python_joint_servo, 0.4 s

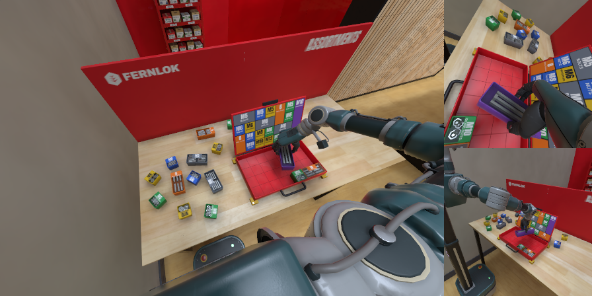R joints 70 90 -97 96 112 -52 -72, 379 -438 132, -8 -21 -98, 42 88 -22, 48, tips 15 14 124, 24 77 125, 7 77 126, -10 42 56, -22 41 51. Torso joints 851. Base. Head -20 55. Camera 120 -32 712, 54 -19 -82, -34 -94 0
arm.servo_j([1.229, 1.574, -1.698, 1.681, 1.958, -0.906, -1.258])
arm.gripper.move(0.048)
arm.move_thumb(0.015, 0.014, 0.124)
arm.move_index(0.024, 0.077, 0.125)
arm.move_middle(0.007, 0.077, 0.126)
arm.move_ring(-0.010, 0.042, 0.056)
arm.move_little(-0.022, 0.041, 0.051)
torso.move(0.851)
base.move(0.000, 0.000, 0.000)
head.move(-0.348, 0.961)

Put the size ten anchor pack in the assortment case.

arm.servo_j([1.255, 1.440, -1.757, 1.229, 2.080, -1.164, -1.878])
arm.gripper.move(0.033)
arm.move_thumb(0.017, 0.039, 0.119)
arm.move_index(0.023, 0.064, 0.123)
arm.move_middle(0.006, 0.064, 0.122)
arm.move_ring(-0.011, 0.042, 0.056)
arm.move_little(-0.021, 0.041, 0.052)
